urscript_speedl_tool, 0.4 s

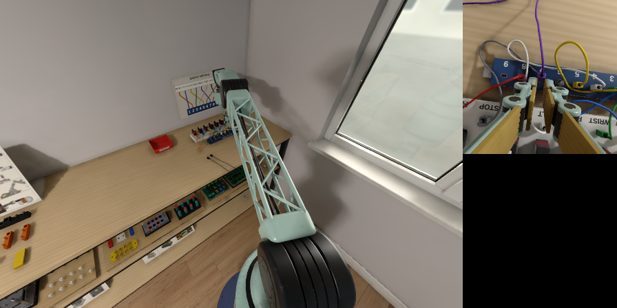R -10 684 1079, 20 94 -27, -80 0 -60, 11. Base. Camera 752, 0 68 73, 100 0 0

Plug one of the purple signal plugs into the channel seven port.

speedl(in_tool([0.003, -0.001, 0.008, 0.00, 0.00, 0.00]), a=5)
rq_move(255)
set_base([0.000, 0.000, 0.000])
